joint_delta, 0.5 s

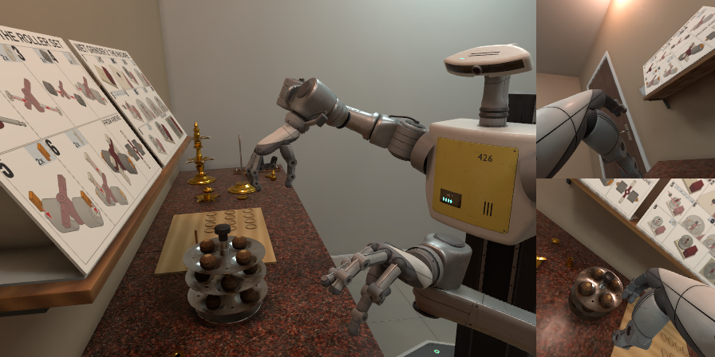R joints 103 72 -80 131 76 -92 102, 588 -213 289, 2 -1 -100, 93 -37 2, 59, tips 12 13 134, 26 88 136, 7 89 136, -11 44 71. L joints 41 47 -47 115 -33 -71 94, 722 213 237, 89 2 -46, -44 -23 -87, 104, tips 9 10 133, 25 -111 135, 7 -113 136, -11 -44 71. Torso joints 578. Base. Camera 1027 575 558, -46 -85 -27, -87 49 -5

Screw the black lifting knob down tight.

R467589550610514577392501t500500500i500500500m500500500r500500500 L500499499498499500501500t500500500i501498499m500501500r500500500 B500500500
